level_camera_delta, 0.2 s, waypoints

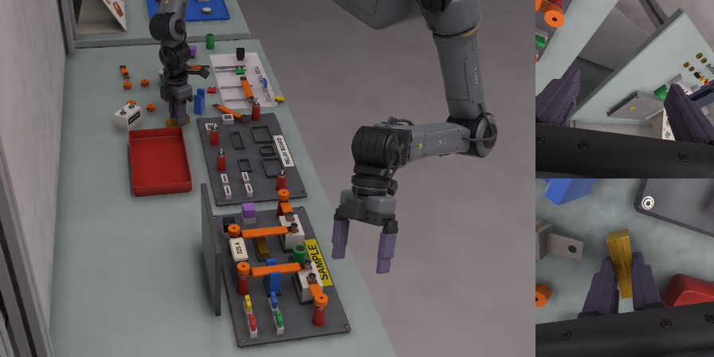R -216 1073 1649, 0 100 0, 64 0 -77, 19. L 209 860 872, -7 86 -51, 67 -34 -66, 94. Base. Camera 1098, 3 61 79, 100 -5 0

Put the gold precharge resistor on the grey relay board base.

R502485499500498500481 L500500500 B500500500
